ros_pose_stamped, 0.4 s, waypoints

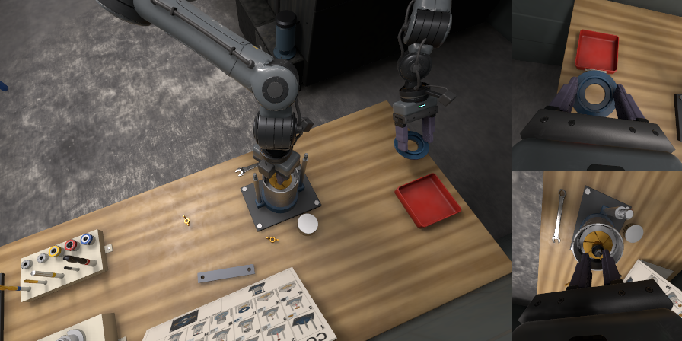R 623 -75 190, 0 1 -100, 86 51 1, 23. L 659 329 129, 64 -3 -76, -5 -100 0, 67. Base. Camera 880 -185 821, -41 10 -90, 37 93 -7
right_pose: {position: {x: 0.6225, y: -0.0747, z: 0.1897}, orientation: {x: -0.495, y: -0.869, z: -0.004, w: 0.001}}
right_gripper: {position: 0.0229}
left_pose: {position: {x: 0.6591, y: 0.3294, z: 0.1291}, orientation: {x: 0.939, y: -0.022, z: 0.343, w: 0.008}}
left_gripper: {position: 0.0671}
base: {forward: 0.0000, left: 0.0000, turn_left: 0.000}

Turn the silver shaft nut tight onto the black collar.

right_pose: {position: {x: 0.5992, y: -0.0792, z: 0.1893}, orientation: {x: -0.496, y: -0.868, z: -0.001, w: 0.000}}
right_gripper: {position: 0.0218}
left_pose: {position: {x: 0.6581, y: 0.3294, z: 0.1285}, orientation: {x: 0.939, y: -0.021, z: 0.343, w: 0.008}}
left_gripper: {position: 0.0575}
base: {forward: -0.0001, left: -0.0002, turn_left: 0.000}
